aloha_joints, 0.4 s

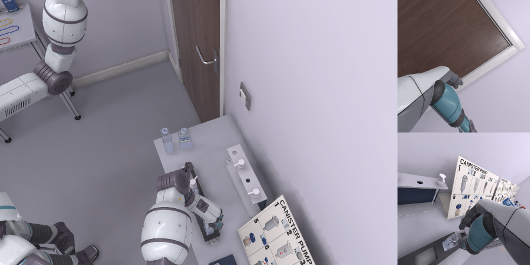R joints 76 72 -81 117 46 -99 117, 564 -475 146, -2 0 -100, 30 -95 -1, 19, tips 21 38 153, 33 78 155, 9 78 154. L joints 76 13 -11 95 46 -66 86, 821 49 770, 30 -96 0, -96 -30 -2, 119, tips 21 14 152, 30 -130 154, 6 -130 154. Torso joints 556. Camera 312 -803 1458, 31 41 -86, 75 -66 -5
[1.331, 0.219, -0.190, 1.659, 0.802, -1.148, 1.508, 1.00, 0.021, 0.014, 0.152, 0.030, -0.130, 0.154, 0.006, -0.130, 0.154, 1.330, 1.261, -1.411, 2.042, 0.799, -1.736, 2.040, 0.16, 0.021, 0.038, 0.153, 0.033, 0.078, 0.155, 0.009, 0.078, 0.154, 0.556]

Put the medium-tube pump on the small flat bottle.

[1.335, 0.219, -0.191, 1.661, 0.801, -1.150, 1.509, 1.00, 0.021, 0.013, 0.152, 0.030, -0.130, 0.154, 0.006, -0.130, 0.154, 1.327, 1.148, -1.367, 1.913, 0.961, -1.989, 2.411, 0.04, 0.023, 0.048, 0.151, 0.033, 0.074, 0.153, 0.009, 0.072, 0.152, 0.555]
